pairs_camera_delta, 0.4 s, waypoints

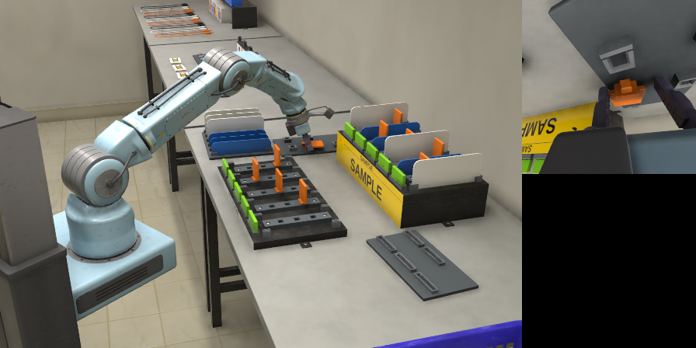R 146 -83 1914, 37 83 42, -6 -42 90, 58. Base. Camera 765, -1 -91 -42

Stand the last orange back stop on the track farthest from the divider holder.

position x=+0 y=+0 z=+0 rotation rx=+0.0 ry=-0.8 rz=-0.5 grip=-40 | base forward=+0 left=+0 turn_left=+0.0
